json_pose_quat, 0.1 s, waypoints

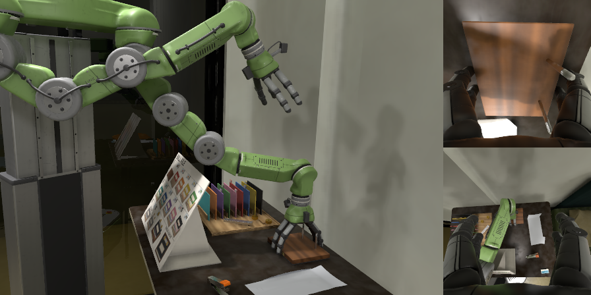R 463 405 504, 23 50 -83, 87 -48 -5, 126, tips 18 -74 147, 18 74 147, -18 74 147, -18 -74 147. L 469 545 16, 0 0 -100, 47 88 0, 126, tips 18 81 142, 18 -78 144, -18 -77 144, -18 77 144. Base. Camera 1064 -488 578, -66 72 -20, 73 68 2
{"right": {"position": [0.463, 0.405, 0.504], "rotation": [0.166, -0.829, -0.480, -0.235], "gripper": 0.126, "thumb": [0.018, -0.074, 0.147], "index": [0.018, 0.074, 0.147], "middle": [-0.018, 0.074, 0.147], "ring": [-0.018, -0.074, 0.147]}, "left": {"position": [0.469, 0.545, 0.016], "rotation": [0.002, -0.241, -0.970, 0.000], "gripper": 0.126, "thumb": [0.018, 0.081, 0.142], "index": [0.018, -0.078, 0.144], "middle": [-0.018, -0.077, 0.144], "ring": [-0.018, 0.077, 0.144]}, "base": [0.000, 0.000, 0.000]}

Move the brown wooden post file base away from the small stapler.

{"right": {"position": [0.464, 0.404, 0.504]}, "left": {"position": [0.469, 0.544, 0.014], "rotation": [0.000, -0.241, -0.970, -0.002], "thumb": [0.018, 0.083, 0.141], "index": [0.018, -0.084, 0.141], "middle": [-0.018, -0.084, 0.141], "ring": [-0.018, 0.084, 0.141]}, "base": [0.001, 0.000, -0.001]}
